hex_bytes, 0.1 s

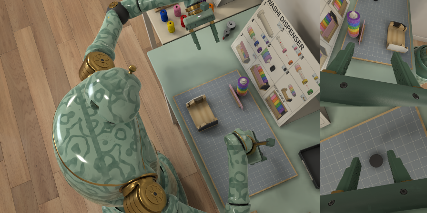R 185 1399 416, 46 88 10, 21 0 -98, 47. L 14 1271 818, 30 57 -77, -93 -1 -37, 66. Base. Camera 1469, -12 91 40, 99 13 0

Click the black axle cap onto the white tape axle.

7D27FE84A800800800917800800800800800800666800800800
